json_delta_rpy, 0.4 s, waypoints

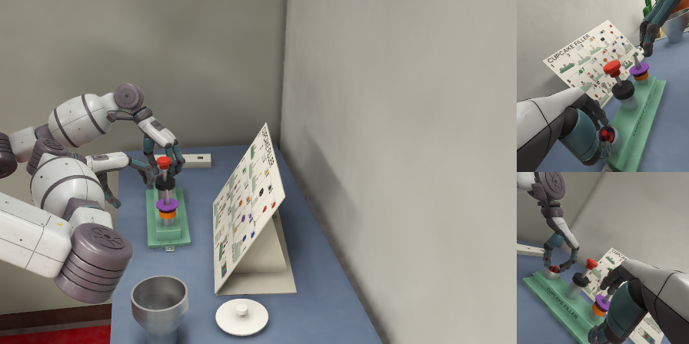R 550 164 155, 44 8 -89, 88 16 45, 81, tips 21 8 153, 33 109 155, 9 109 155. L 669 373 100, 2 -8 -100, -74 67 -7, 34, tips 22 -32 153, 34 -87 155, 9 -85 154. Base. Camera 442 -1226 914, 29 84 -45, 95 -31 3

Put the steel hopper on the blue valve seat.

{"right": {"position": {"x": 5.9, "y": -75.9, "z": 12.4}, "rotation": {"roll": 4.4, "pitch": 5.4, "yaw": -2.9}, "grip": 0.94, "thumb": {"thumb_x": 0.0, "thumb_y": -16.8, "thumb_z": 0.1}, "index": {"index_x": 0.1, "index_y": 16.2, "index_z": 0.1}, "middle": {"middle_x": 0.1, "middle_y": 17.0, "middle_z": 0.1}}, "left": {"position": {"x": -4.2, "y": 49.6, "z": 20.8}, "rotation": {"roll": -3.7, "pitch": -9.4, "yaw": 3.0}, "grip": 0.25, "thumb": {"thumb_x": 0.0, "thumb_y": -1.0, "thumb_z": 0.0}, "index": {"index_x": 0.0, "index_y": 3.4, "index_z": 0.0}, "middle": {"middle_x": 0.0, "middle_y": 2.6, "middle_z": 0.0}}, "base": {"forward": 0.1, "left": 0.1, "turn_left": 0.0}}
